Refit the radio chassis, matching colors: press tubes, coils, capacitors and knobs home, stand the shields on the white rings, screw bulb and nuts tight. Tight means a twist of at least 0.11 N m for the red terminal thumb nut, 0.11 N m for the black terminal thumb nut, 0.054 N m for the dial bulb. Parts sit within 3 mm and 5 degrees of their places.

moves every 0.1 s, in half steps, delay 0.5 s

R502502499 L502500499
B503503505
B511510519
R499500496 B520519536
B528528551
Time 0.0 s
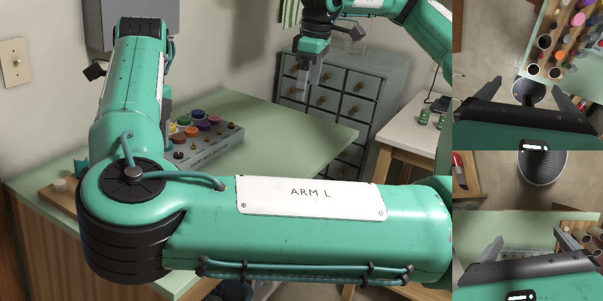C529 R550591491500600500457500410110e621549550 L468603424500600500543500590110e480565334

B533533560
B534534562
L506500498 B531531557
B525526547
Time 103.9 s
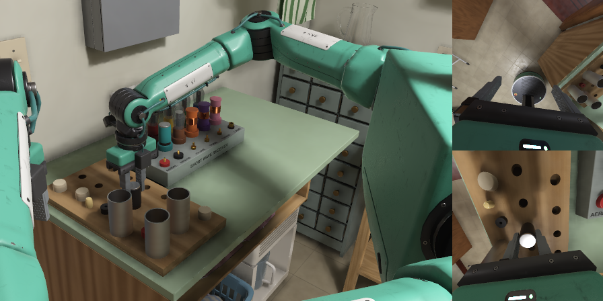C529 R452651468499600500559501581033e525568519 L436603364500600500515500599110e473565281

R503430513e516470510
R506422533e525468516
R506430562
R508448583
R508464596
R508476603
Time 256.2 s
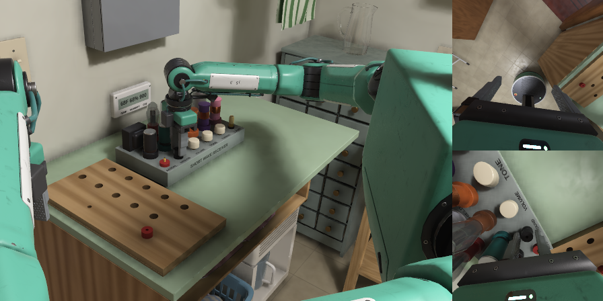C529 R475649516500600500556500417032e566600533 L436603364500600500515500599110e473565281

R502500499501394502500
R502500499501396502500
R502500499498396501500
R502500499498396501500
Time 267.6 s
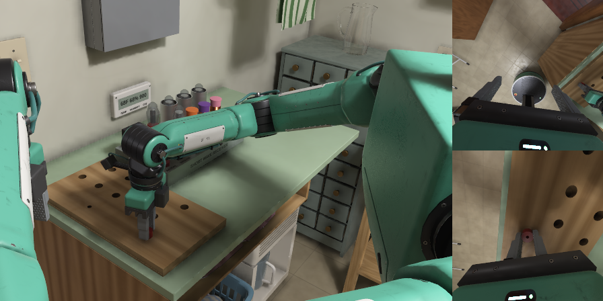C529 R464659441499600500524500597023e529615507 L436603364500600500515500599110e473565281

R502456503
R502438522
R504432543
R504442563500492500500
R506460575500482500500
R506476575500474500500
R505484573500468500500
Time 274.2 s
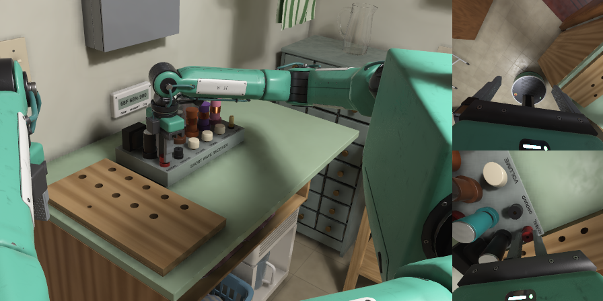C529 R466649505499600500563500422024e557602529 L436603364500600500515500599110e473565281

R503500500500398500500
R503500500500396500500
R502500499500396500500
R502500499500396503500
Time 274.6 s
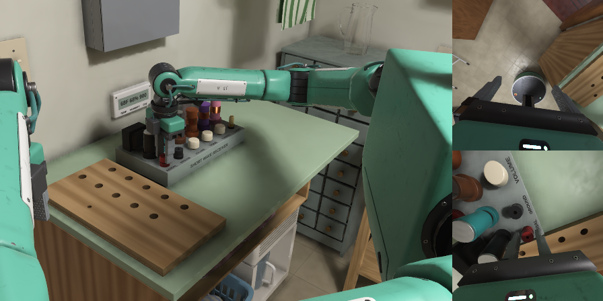C529 R466649505499600499568500426033e557602529 L436603364500600500515500599110e473565281

R502500499500396503500
R502500499500394500500
R502500499500394500500
R502502499501396502500
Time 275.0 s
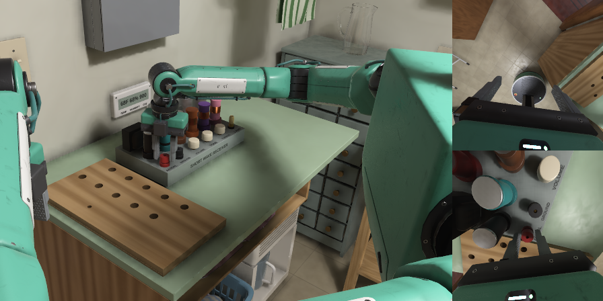C529 R466649505500600499600500491033e556600530 L436603364500600500515500599110e473565281

R502500499500396503500
R503500498500394500500
R502500499500396500500
R502502499498396501500
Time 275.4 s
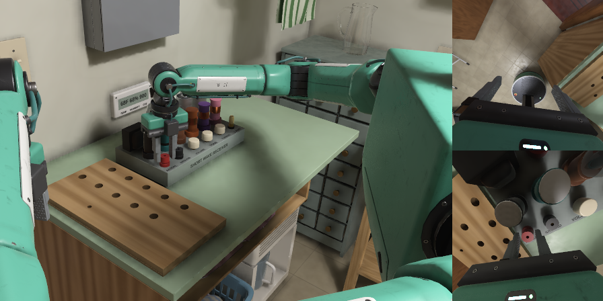C529 R466649505500600499577501564033e556598531 L436603364500600500515500599110e473565281

R502502499498396501500
R502500499501396502500
R502500499501394502500
R502500499500394500500
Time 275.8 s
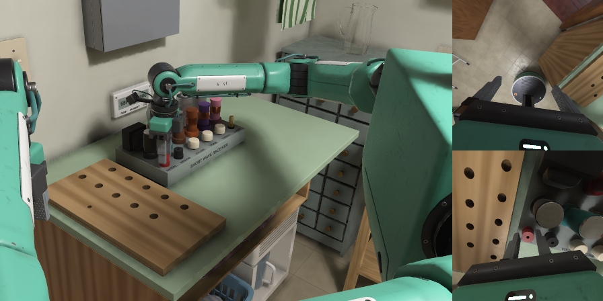C529 R466649505501600499508501600033e556596531 L436603364500600500515500599110e473565281

R502500499500396500500
R502500499498396501500
R502500499498394501500
R502500499501396502500
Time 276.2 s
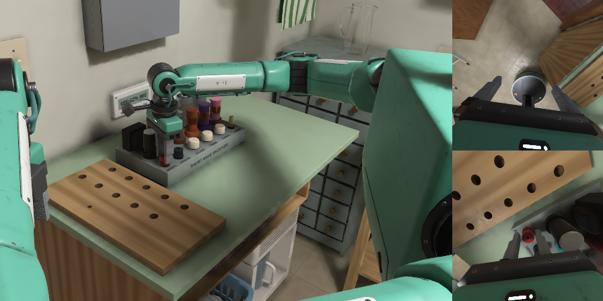C529 R466649505501600499436501577033e556595531 L436603364500600500515500599110e473565281

R502500499501396502500
R503502498500396500500
R503502498500396500500
R502500499500396500500
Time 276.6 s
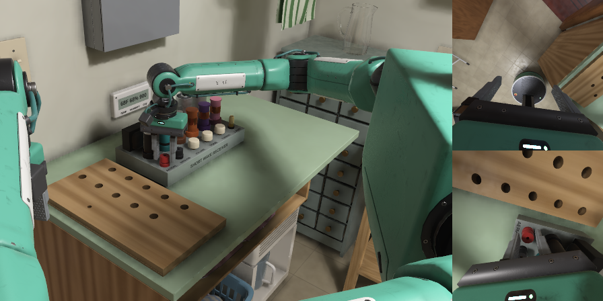C529 R466649505501600499400501508033e556594532 L436603364500600500515500599110e473565281

R502500499500394500500
R502500499500418500500
R502500499498460501500
hold
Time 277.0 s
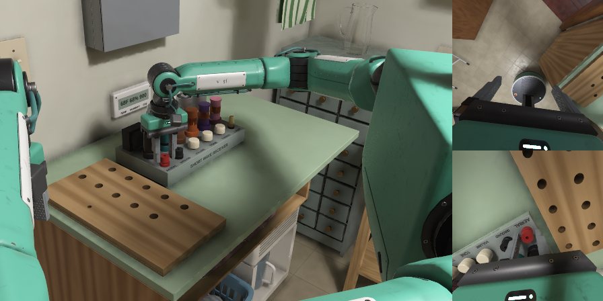C529 R466649505500600500423500436033e556592532 L436603364500600500515500599110e473565281

hold
R502500499501502502467
hold
R502500496500500500500
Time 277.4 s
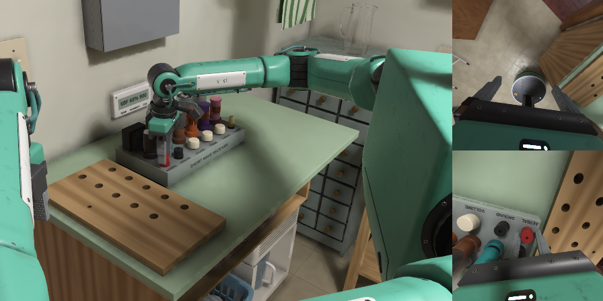C529 R466649505500600500485500401033e555591532 L436603364500600500515500599110e473565281

hold
R502500496500524500500
R502500496500566500500
R502500496499594498500
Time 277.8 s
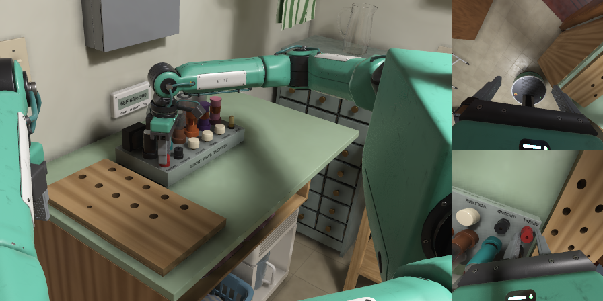C529 R466649505499600500489500401024e556591532 L436603364500600500515500599110e473565281

R502500496499604498500e493502498
R502500496499606498500
R502500496499608498500
R502500496499606498500
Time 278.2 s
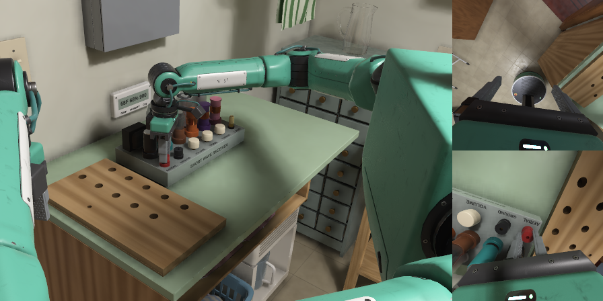C529 R466649505499600500483500402023e556591532 L436603364500600500515500599110e473565281

R502500496499606498500
R502500496499606498500
R502500496499606498500
R502500496499606498500
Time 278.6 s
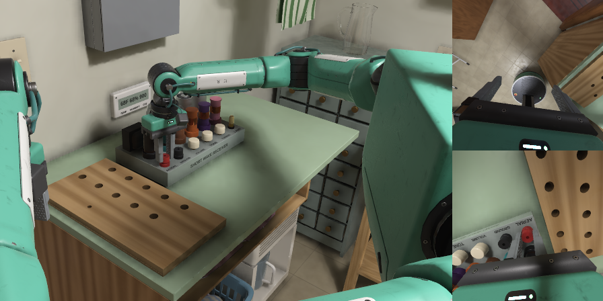C529 R466649505500600500421500439023e556592532 L436603364500600500515500599110e473565281

R502500496499604498500
R502500496499604498500
R502500496499606498500
R502500496499604498500
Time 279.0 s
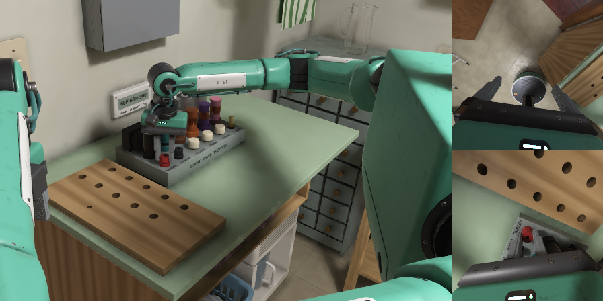C529 R466649505500600500401500513023e556594532 L436603364500600500515500599110e473565281

R502500496499604498500
R502500496497606500500
R502500496497606500500e499502498
R501500494497604500500
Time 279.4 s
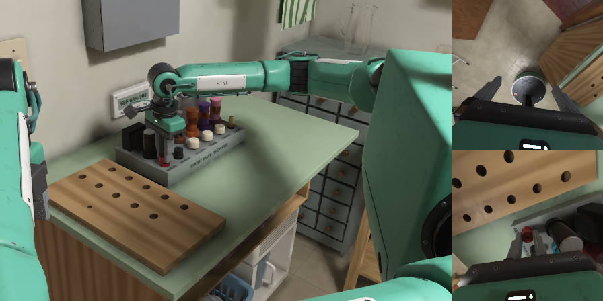C529 R466649505500600500440500580023e556595531 L436603364500600500515500599110e473565281

R501500494497606500500
R501498494497606500500
R502498496497604500500
R502498496498604501500
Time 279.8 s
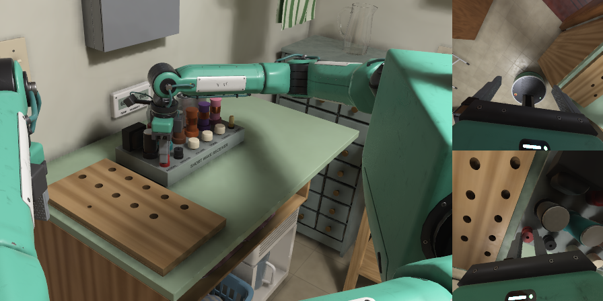C529 R466649505500600500514500599023e556597531 L436603364500600500515500599110e473565281

R502498496500606500500
R502498496497606500500
R500498497498604501500
R500498497500606500500
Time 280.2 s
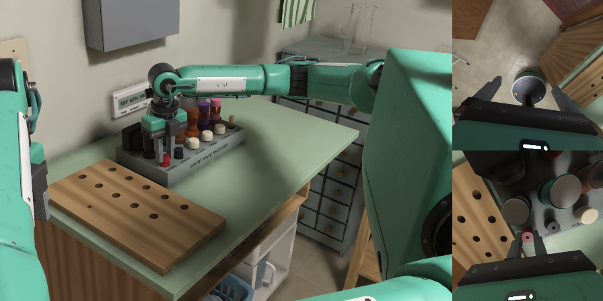C529 R466649505500600499580500560023e556598531 L436603364500600500515500599110e473565281

R500498497500606500500
R500498497500582500500
R502498496500538500500
R502498496500510500500
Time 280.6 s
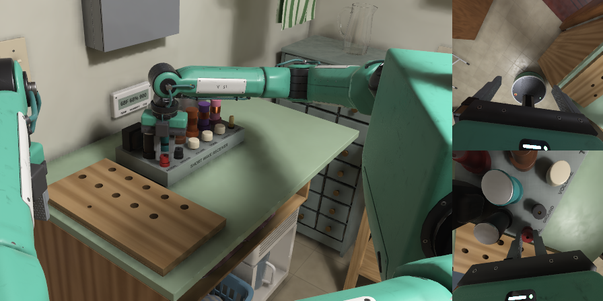C529 R466649505500600499599500485023e557600530 L436603364500600500515500599110e473565281

hold
hold
R502498496500498500510
hold
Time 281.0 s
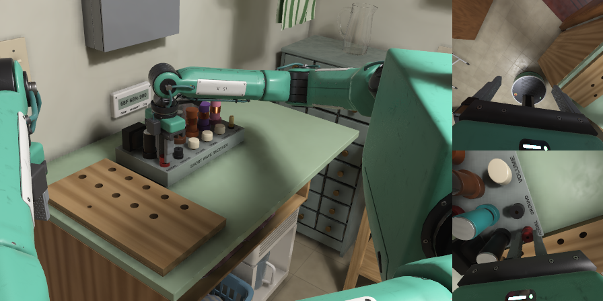C529 R466649505500600500564500423023e557603529 L436603364500600500515500599110e473565281

hold
hold
R500502500500476500500
R502500499500434500500
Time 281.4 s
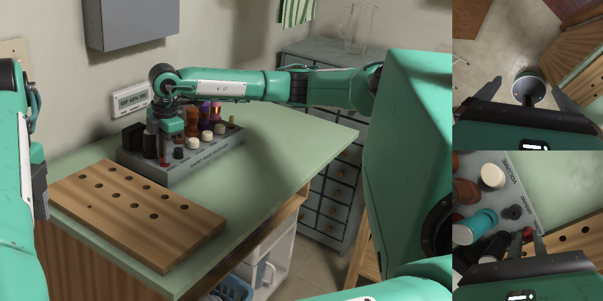C529 R466649505499600500560500420023e557603529 L436603364500600500515500599110e473565281

R502500499500406500500
R502500499498398501500
R503500500498396501500
R503500500501396502500
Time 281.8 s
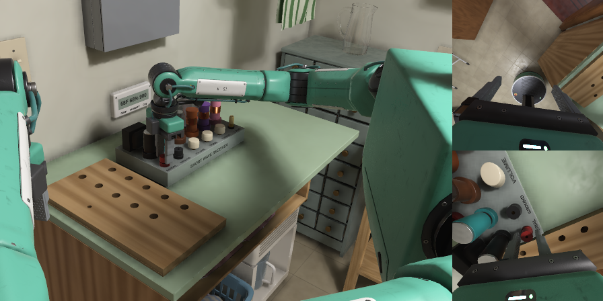C529 R466649505500600500561500421033e556603529 L436603364500600500515500599110e473565281

R502502499501396502500
R502500499500396500500
R502500499500394500500
R502500499501396502500
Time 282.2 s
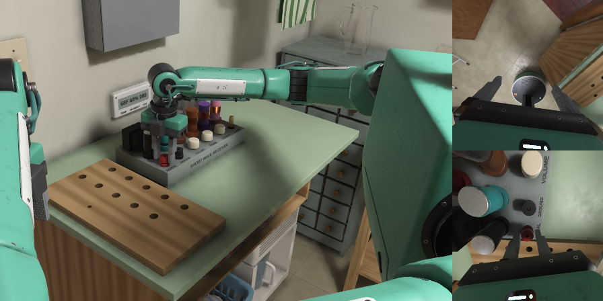C529 R466649504500600499595500470033e556601529 L436603364500600500515500599110e473565281

R503502498500396503500
R503500498498396501500
R502500499500394500500
R502500499500394500500
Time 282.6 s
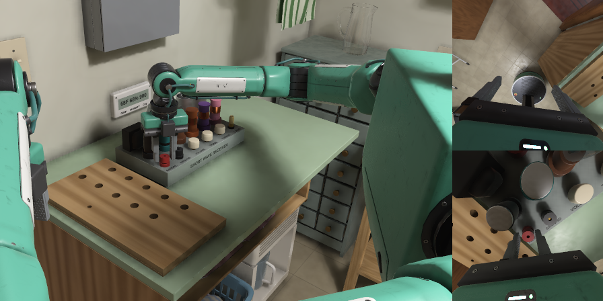C529 R466649505500600499589501546033e556599530 L436603364500600500515500599110e473565281

R502500499501394502500
R503500500500396503500
R503500500500396500500
R503500500500396500500
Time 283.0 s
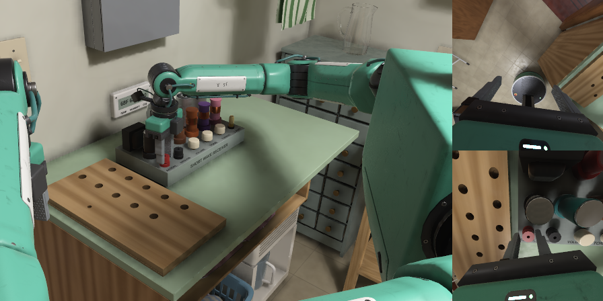C529 R466649505500600498530501595033e556597531 L436603364500600500515500599110e473565281

R502502499500396500500
R502500499500396500500
R502500499498396501500
R502502499498396501500
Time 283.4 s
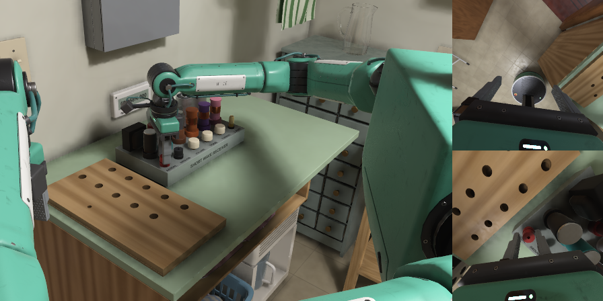C529 R466649505500600499454501589033e556596531 L436603364500600500515500599110e473565281

R502500499501396502500
R502500499501394502500
R502500499500394500500
R502500499500396500500
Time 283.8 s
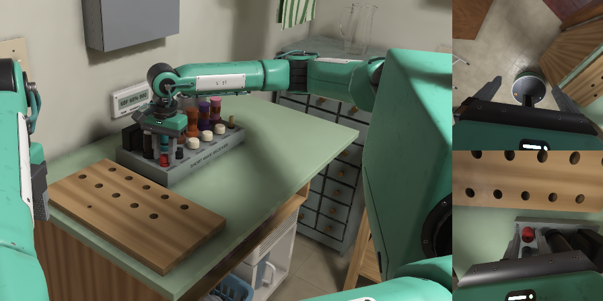C529 R466649505501600500405501530033e555594531 L436603364500600500515500599110e473565281

R502500499498396501500
R503502498500396500500
R502500499501418502500
R502500499500460500500
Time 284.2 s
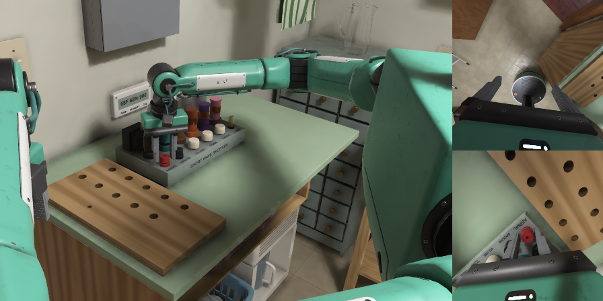C529 R466649505500600500411500454033e556593532 L436603364500600500515500599110e473565281

R502500499
R502500499500500500500
R502500499501502502467
hold
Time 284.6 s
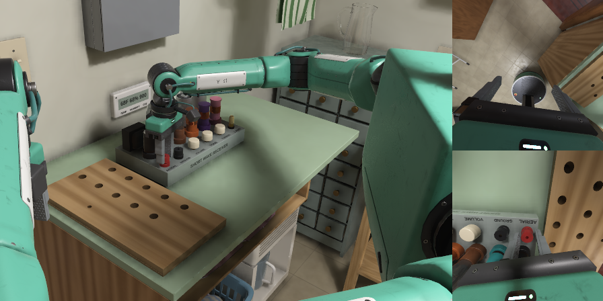C529 R466649505500600500470500405033e556592532 L436603364500600500515500599110e473565281

hold
hold
R502502496500522500500
R502502496500564500500e497498500
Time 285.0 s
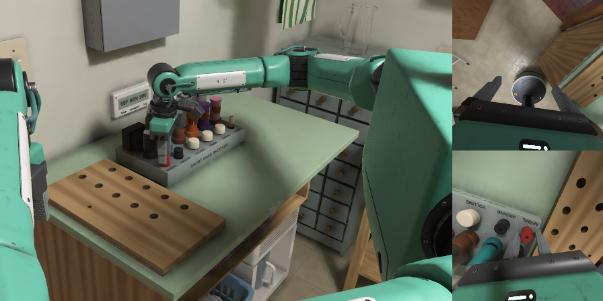C529 R466649505500600499487500401033e556591532 L436603364500600500515500599110e473565281

R502502496499594498500
R502502496499606498500
R502502496500606500500
R502500496500606500500
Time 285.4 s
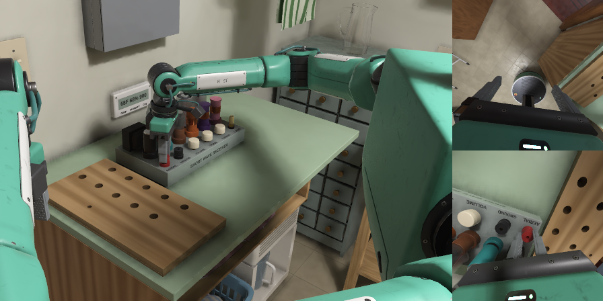C529 R466649505500600500487500401023e556591532 L436603364500600500515500599110e473565281

R502500496500606500500
R502500496500606500500
R502500496499606498500
R502500496499606498500
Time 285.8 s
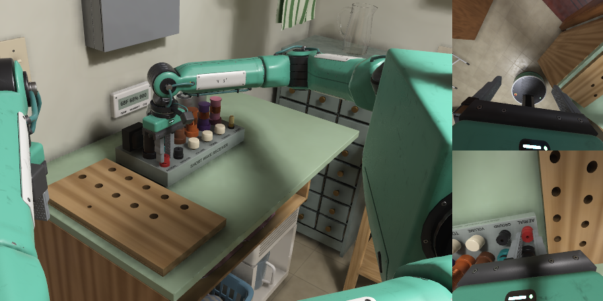C529 R466649505500600500433500426023e556591532 L436603364500600500515500599110e473565281

R502500496500606500500
R501500494499606498500
R501500494499604498500
R501500494500604500500
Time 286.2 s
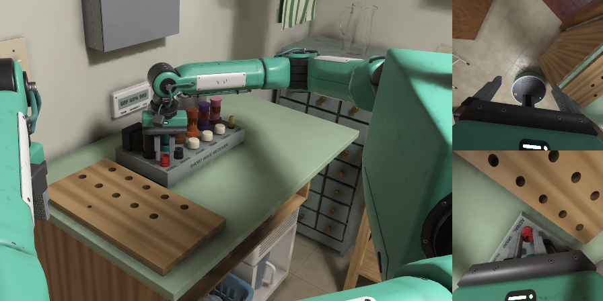C529 R466649505500600500400500495023e556593532 L436603364500600500515500599110e473565281

R502500496499606498500
R502500496499606498500
R502500496500604500500e500502500
R501500494500606500500
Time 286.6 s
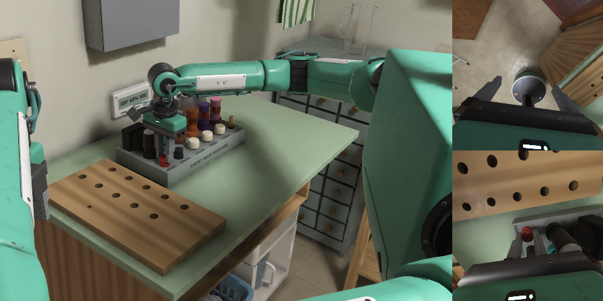C529 R466649505500600500426501567023e556595531 L436603364500600500515500599110e473565281

R501500494499606498500
R501500494497606500500
R502500496500606500500
R502500496500606500500
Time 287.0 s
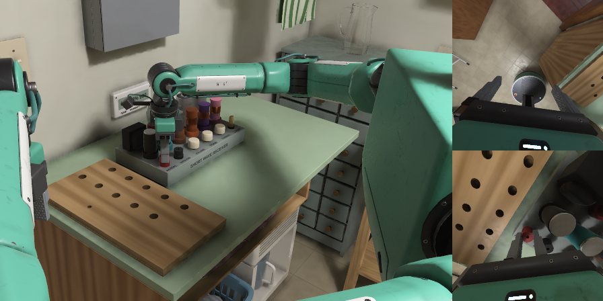C529 R466649505500600499495501600023e556597531 L436603364500600500515500599110e473565281

R500500497497606500500
R500500497499606498500
R500500497500604500500
R500500497500606500500
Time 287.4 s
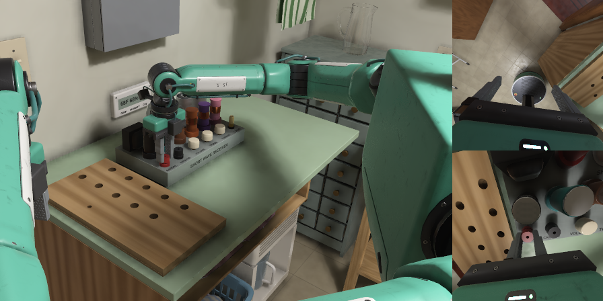C529 R466649505500600499567501574023e556598531 L436603364500600500515500599110e473565281

R500498497500604500500
R500498497500604500500
R502498496500582500500
R502498496500538500500
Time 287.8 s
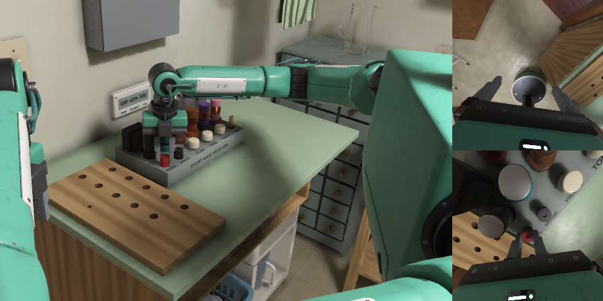C529 R466649505500600499600500505023e556600530 L436603364500600500515500599110e473565281

hold
hold
R502498496500500500510
hold
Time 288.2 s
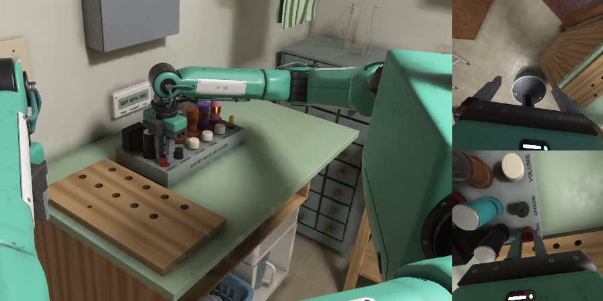C529 R466649505499600500574500433023e557602529 L436603364500600500515500599110e473565281

hold
hold
R502502499500492500500
R502502499500456500500
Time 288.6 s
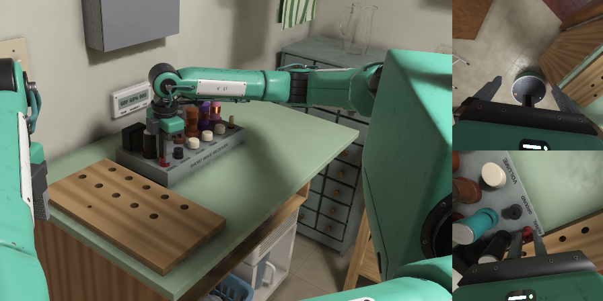C529 R466649505499600500561500421023e557603529 L436603364500600500515500599110e473565281

R502500499500418500500
R502500499500400500500
R502500499500396500500
R503500500498396501500
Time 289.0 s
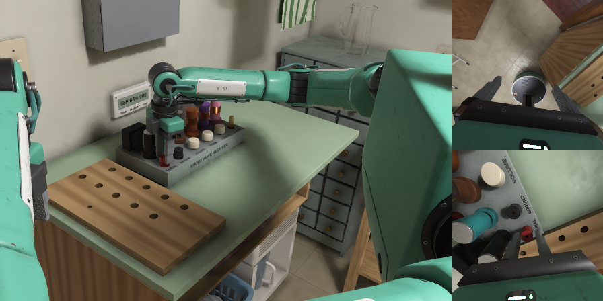C529 R466649505499600500561500421033e556603529 L436603364500600500515500599110e473565281

R503502500498394501500
R502500499501396502500
R502500499501396502500
R502500499500396500500
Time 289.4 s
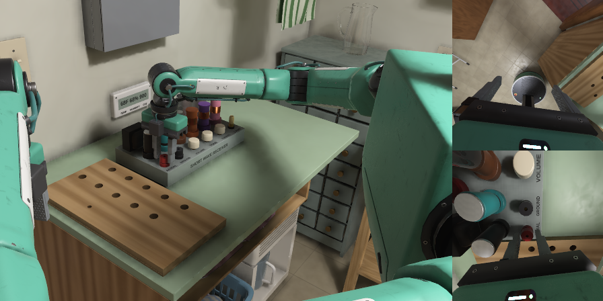C529 R466649504500600499592500461033e556601529 L436603364500600500515500599110e473565281

R502500499500396500500
R502500499500394503500
R503500500500396503500
R504502499500396500500
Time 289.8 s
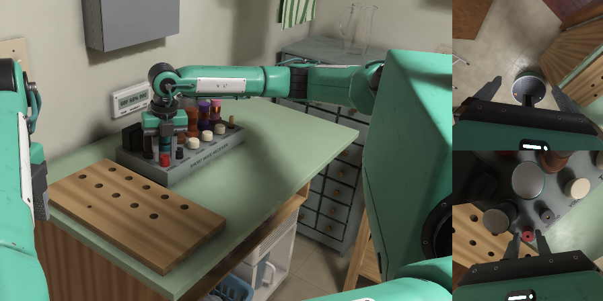C529 R466649505500600499593501538033e556599530 L436603364500600500515500599110e473565281

R502500499500396500500
R502500499500396500500
R502500499501396502500
R502500499500396503500
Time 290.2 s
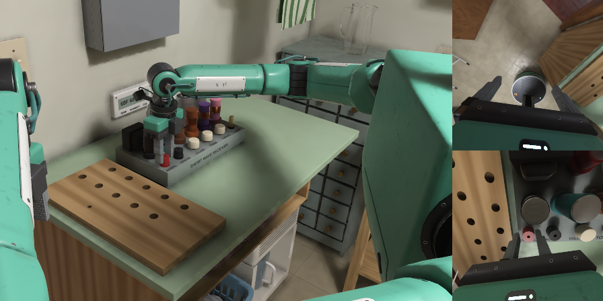C529 R466649505500600499539501592033e556597531 L436603364500600500515500599110e473565281

R502500499498396501500
R502500499500396500500
R502502499500394500500
R502502499500394500500
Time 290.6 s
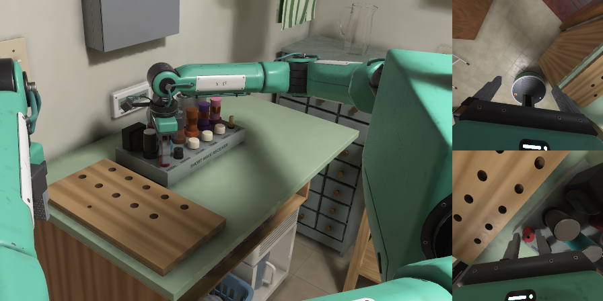C529 R466649505501600499462501593033e556596531 L436603364500600500515500599110e473565281

R502500499500396500500e497486502
R502500499500396503500
R502500499500394503500
R502500499500394500500
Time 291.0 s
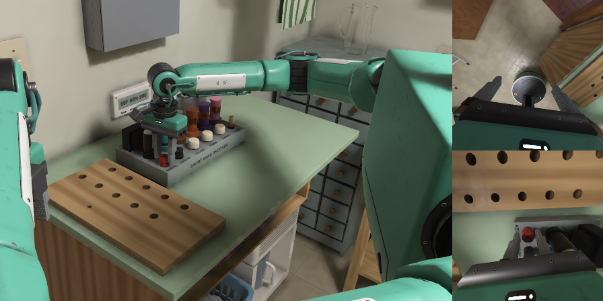C529 R466649505500600499408501539033e556594532 L436603364500600500515500599110e473565281

R502500499500396500500
R502502499500396500500
R504500499501404502500
R503500498501438502500
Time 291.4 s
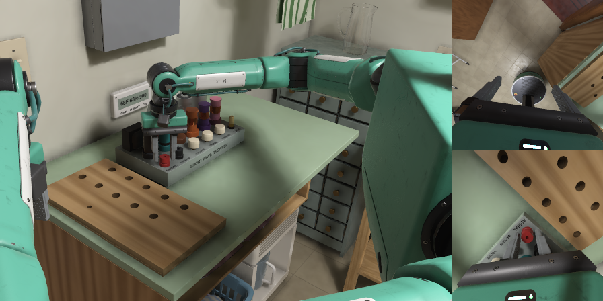C529 R466649505500600499407500463033e556592532 L436603364500600500515500599110e473565281

R502500499
hold
R502500499500500500467
hold
